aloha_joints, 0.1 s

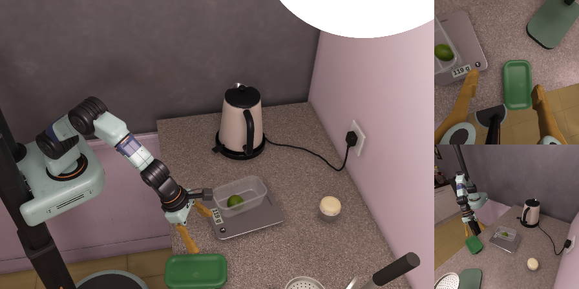R joints 66 38 89 18 29 -28, 267 -381 137, 31 -33 -89, -78 -63 -4, 100. Torso joints 830. Camera -62 -942 1080, 41 59 -70, 82 -57 0
[1.149, 0.663, 1.555, 0.318, 0.499, -0.495, 1.00, 0.830]

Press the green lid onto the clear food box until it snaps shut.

[1.213, 0.675, 1.589, 0.477, 0.467, -0.767, 1.00, 0.830]
